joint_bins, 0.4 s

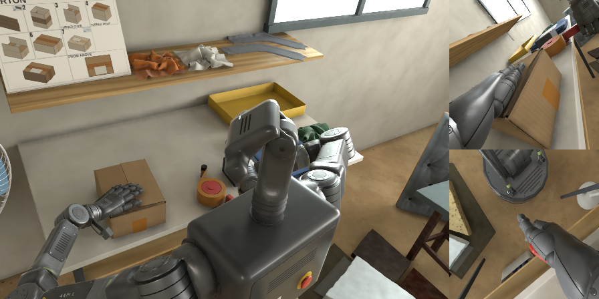R joints 73 66 -106 123 62 -76 -32, 280 -340 800, 4 -71 -71, -11 70 -71, 0, tips 64 95 80, 23 80 105, 4 84 111, -14 78 106, -32 68 91. L joints 51 40 -66 86 111 -35 -59, 508 66 851, 15 -41 -90, -30 85 -43, 31, tips 56 -104 75, 27 -145 95, 4 -153 102, -18 -145 97, -40 -122 85. Torso joints 309. Base. Camera -310 439 1805, 57 -56 -60, -64 -76 10

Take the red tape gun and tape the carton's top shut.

128 134 128 125 129 131 120 0 128 128 128 128 128 128 128 128 128 128 128 128 128 128 128 128 128 128 128 128 128 128 80 128 128 128 128 128 128 128 128 128 129 129 129 128 128 128 128 128 128 128
